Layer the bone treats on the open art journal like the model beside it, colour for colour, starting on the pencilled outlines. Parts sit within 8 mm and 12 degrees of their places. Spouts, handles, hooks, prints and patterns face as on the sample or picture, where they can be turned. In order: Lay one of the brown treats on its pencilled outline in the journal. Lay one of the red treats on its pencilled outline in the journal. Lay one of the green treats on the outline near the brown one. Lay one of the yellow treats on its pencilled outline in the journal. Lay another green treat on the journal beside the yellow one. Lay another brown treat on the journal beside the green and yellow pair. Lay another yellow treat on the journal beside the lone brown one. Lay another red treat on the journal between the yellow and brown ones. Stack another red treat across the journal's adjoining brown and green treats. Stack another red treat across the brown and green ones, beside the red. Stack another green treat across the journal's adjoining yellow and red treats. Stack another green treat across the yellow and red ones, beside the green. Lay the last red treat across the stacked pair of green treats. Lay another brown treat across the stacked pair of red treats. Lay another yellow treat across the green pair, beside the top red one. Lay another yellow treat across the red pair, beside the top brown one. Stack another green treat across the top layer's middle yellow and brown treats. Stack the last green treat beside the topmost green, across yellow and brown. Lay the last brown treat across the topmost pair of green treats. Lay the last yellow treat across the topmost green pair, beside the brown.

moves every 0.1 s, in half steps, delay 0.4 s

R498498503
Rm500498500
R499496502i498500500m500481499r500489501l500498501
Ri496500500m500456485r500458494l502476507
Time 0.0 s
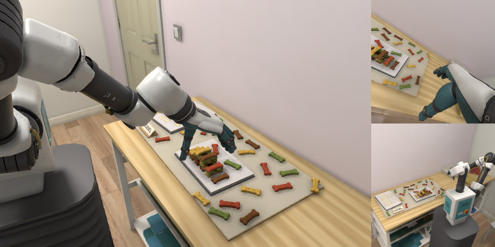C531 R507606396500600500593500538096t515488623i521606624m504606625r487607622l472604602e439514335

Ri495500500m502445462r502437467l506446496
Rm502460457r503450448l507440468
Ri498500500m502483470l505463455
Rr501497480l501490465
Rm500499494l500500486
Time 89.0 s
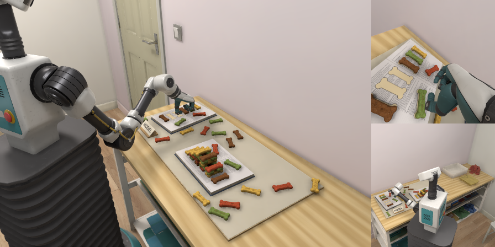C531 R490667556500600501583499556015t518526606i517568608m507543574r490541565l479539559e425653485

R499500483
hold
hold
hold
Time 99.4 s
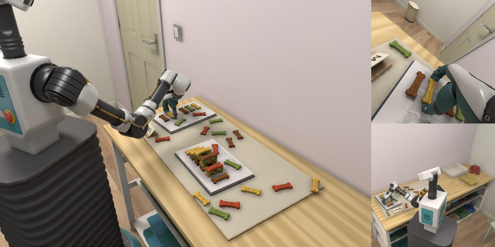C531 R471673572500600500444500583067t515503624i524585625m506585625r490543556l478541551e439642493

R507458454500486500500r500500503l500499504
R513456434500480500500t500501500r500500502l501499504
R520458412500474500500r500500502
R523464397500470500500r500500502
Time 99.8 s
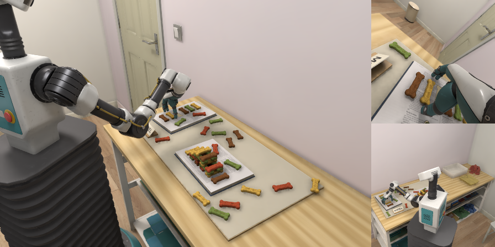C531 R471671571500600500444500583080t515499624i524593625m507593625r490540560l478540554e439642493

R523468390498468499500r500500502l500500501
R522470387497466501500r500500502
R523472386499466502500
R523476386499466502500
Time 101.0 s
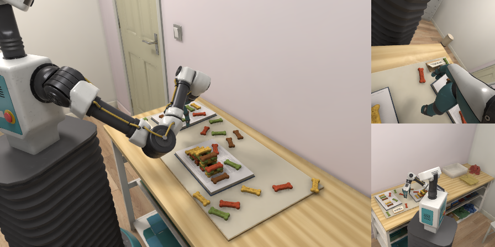C531 R483655516501600500408501539079t515500624i524594625m507593625r490540566l478539560e471629443

R502498482
R500498493
hold
hold
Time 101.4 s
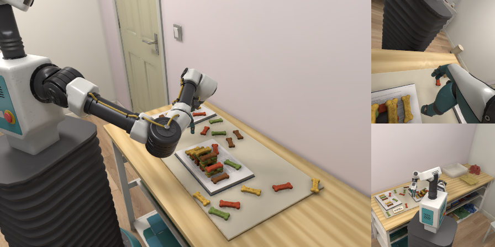C531 R487654498500600500402500521079t515500624i524594625m507593625r490540566l478539560e477613427

hold
B499499500
B497496500
B495492500
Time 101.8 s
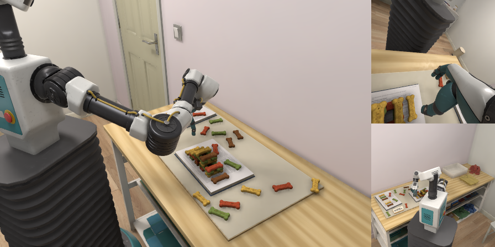C531 R488654496500600500402500519079t515500624i524594625m507593625r490540566l478539560e477610425

B492488500
B489484500
B486481500
B483477500
B481475500
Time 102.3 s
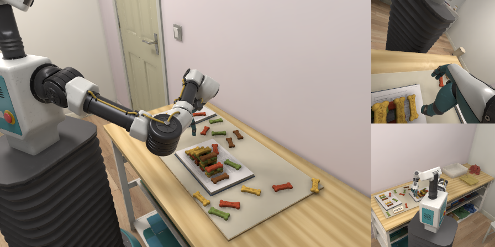C531 R489654495500600500402500519079t515500624i524594625m507593625r490540566l478539560e478610423

B480472500
B479469500
B477467500
B475465500
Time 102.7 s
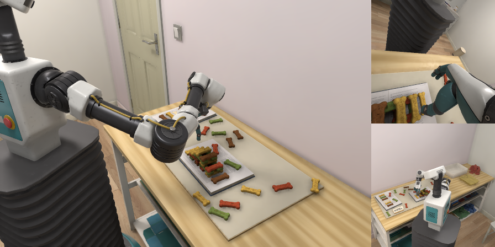C531 R493654486500600500402500519079t515500624i524594625m507593625r490540566l478539560e483610414

B474464500
B474464500
B474464500
B474464500
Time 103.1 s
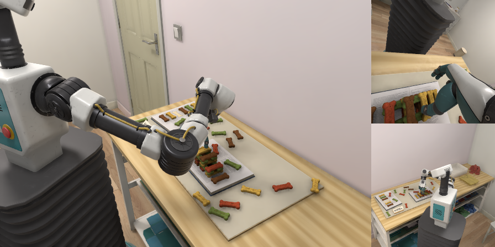C531 R501654472500600500402500519079t515500624i524594625m507593625r490540566l478539560e490610400

B475464500
B475465500
B476467500
B478469500
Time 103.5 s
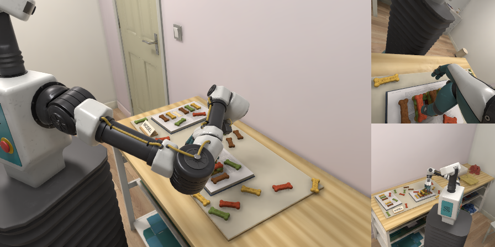C531 R509654454500600500402500519079t515500624i524594625m507593625r490540566l478539560e498610383

B479471500
B481474500
B484477500
B486480500
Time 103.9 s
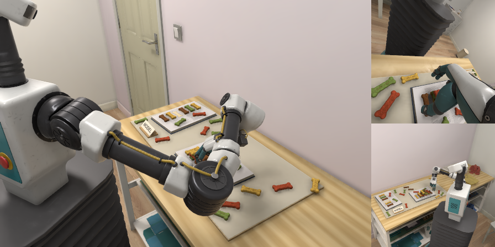C531 R518654438500600500402500519079t515500624i524594625m507593625r490540566l478539560e507610367

B488483500
B491487500
B494492500
B497496500
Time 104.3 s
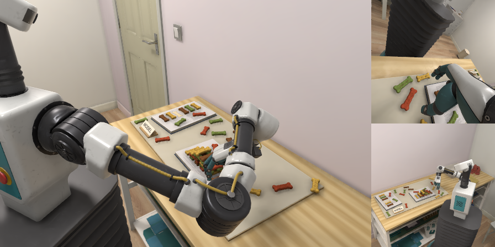C531 R524654425500600500402500519079t515500624i524594625m507593625r490540566l478539560e513610354

hold
hold
hold
hold
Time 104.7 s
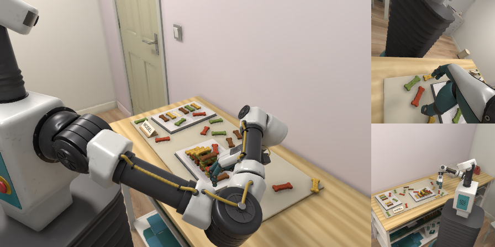C531 R527654418500600500402500519079t515500624i524594625m507593625r490540566l478539560e517610348

hold
hold
hold
hold
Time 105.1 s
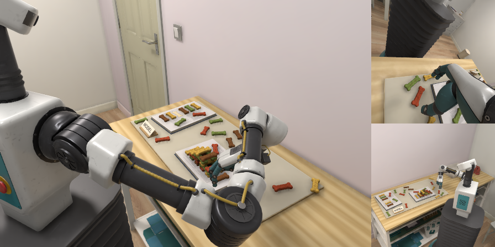C531 R527654419500600500402500519079t515500624i524594625m507593625r490540566l478539560e517610347

R497508501
R498520503
R499536504
R499548504
R499558504500498500500
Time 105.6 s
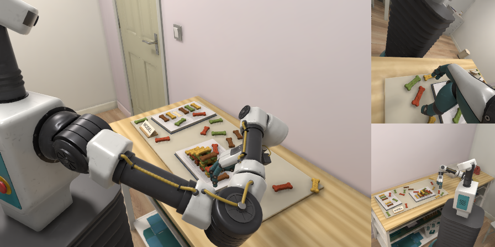C531 R527654418500600500402500519079t515500624i524594625m507593625r490540566l478539560e517610347

R499562504
R499556504
R498550503
R497540501
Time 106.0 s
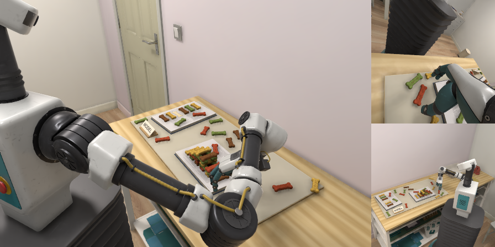C531 R528661419500600500402500519079t515500624i524594625m507593625r490540566l478539560e515617349

R497532501
R497520501
R497510501
R498506499
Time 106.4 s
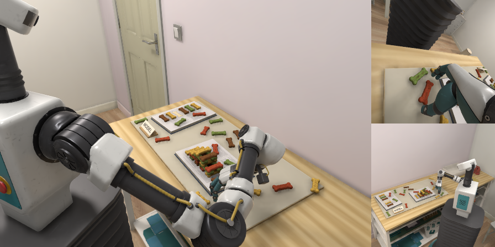C531 R528673420499600500402499518079t515500624i524594625m507593625r490540566l478539560e510626353

hold
hold
Rt500506500i500495500m500494501
hold
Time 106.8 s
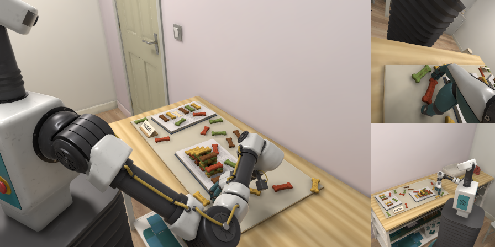C531 R528677420499600500402499518078t515500624i524594625m507593624r490540566l478539560e508630355

Ri500495500
Rt500507500i500495500
Ri500495500
Rt500507500i500494500m500499500
Rt500507500i500494500
hold
Rt500507501m500499501
Rt500508501
Rt500507501
Rt501504500i499499500m500498500
Rt501508500i499497500m500495500r500500499l500501499
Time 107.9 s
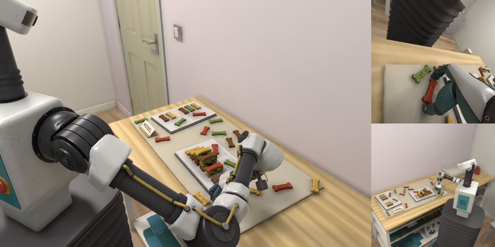C531 R528677420499600500402499518070t515505624i524587625m507593625r490540566l478539560e508630355

R497506501498500499500t501513500i499494500m500493500r500500497l501500497
Rt501514500l501501497
Rr500500497
Ri499493500m500493500r500500497l501501498
Rr500500497l500500498
hold
Rt501513499i499492500r500500497l500500498
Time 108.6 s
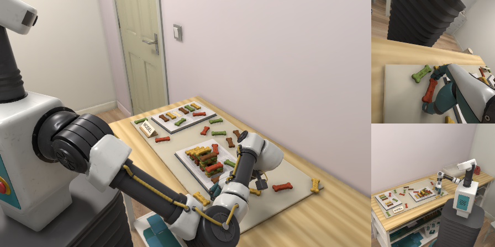C531 R528677420500600500402500518068t515506624i524586625m507592625r490540563l479539557e508630355

R500500500
R500496500t501514499r500501498l500501498
R498490499
R496484502i499490500r499501499l500501498
R496472509501504498500
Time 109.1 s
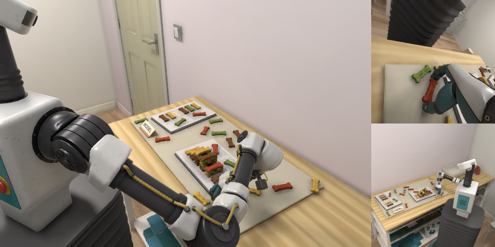C531 R528677420500600500402500518066t514507624i524586625m507590624r491540559l479540554e508630355

R497462522501508498500
R499452540501516498500r500501499l500501499
R500450562500524500500
R501448585500532500500
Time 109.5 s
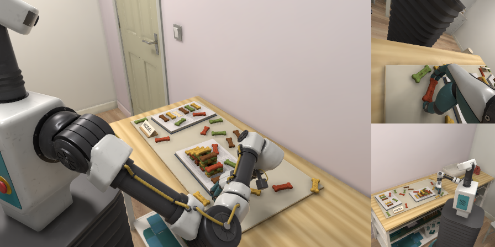C531 R528677420500600500402500518065t514508624i524587625m507588625r490541557l478541552e508629354

R500450598500538500500r500502499
R500452605500540500500
R501454607500540500500
R501462607501540498500
